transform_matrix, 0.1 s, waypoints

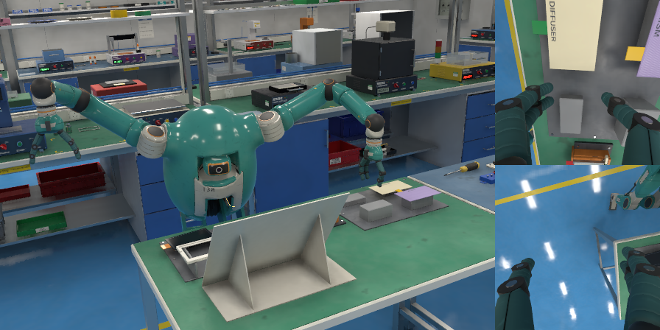R 222 -575 323, 1 0 -100, 0 100 0, 126, tips 0 -75 146, 12 74 147, -12 74 147. L 281 593 84, -2 -1 -100, 99 17 -2, 72, tips 0 45 145, 12 -44 147, -12 -44 147. Base. Camera 1967 -358 824, -91 24 -33, 27 96 -5
right matrix: -1.000 0.000 0.015 0.222 0.000 1.000 0.001 -0.575 -0.015 0.001 -1.000 0.323; gripper: 0.126; thumb: 0.000 -0.075 0.146; index: 0.012 0.074 0.147; middle: -0.012 0.074 0.147
left matrix: -0.165 0.986 -0.015 0.281 0.986 0.165 -0.007 0.593 -0.004 -0.016 -1.000 0.084; gripper: 0.072; thumb: 0.000 0.045 0.145; index: 0.012 -0.044 0.147; middle: -0.012 -0.044 0.147
base: 0.000 0.000 0.000

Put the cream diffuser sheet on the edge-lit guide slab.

right matrix: -1.000 0.000 0.000 0.222 0.000 1.000 0.000 -0.575 0.000 0.000 -1.000 0.324
left matrix: -0.170 0.986 -0.002 0.253 0.986 0.170 0.000 0.684 0.001 -0.002 -1.000 0.084
